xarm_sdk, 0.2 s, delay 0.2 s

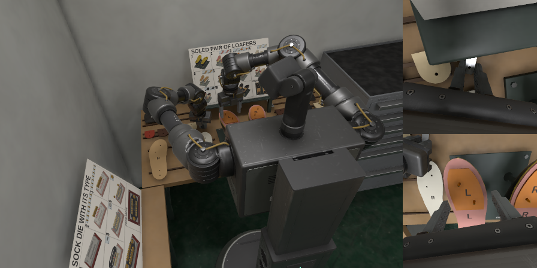R 526 58 175, 0 0 -100, 16 -99 0, 80. L 638 182 18, 27 -12 -96, -40 -92 0, 17. Base. Camera -488 326 1057, 71 -8 -70, -18 -98 -7
right.set_servo_cartesian([525.6, 58.1, 174.8, -179.8, -0.2, 9.4])
right.set_gripper_position(615)
left.set_servo_cartesian([637.7, 182.3, 18.1, 179.8, -17.1, -23.5])
left.set_gripper_position(134)
base.move(0.0, 0.0, 0.0)

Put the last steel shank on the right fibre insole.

right.set_servo_cartesian([530.4, -34.3, 194.1, -178.7, -6.7, 16.6])
right.set_gripper_position(184)
left.set_servo_cartesian([604.0, 177.3, 62.1, 179.8, -17.2, -21.5])
left.set_gripper_position(2)
base.move(-0.2, 0.0, 0.0)
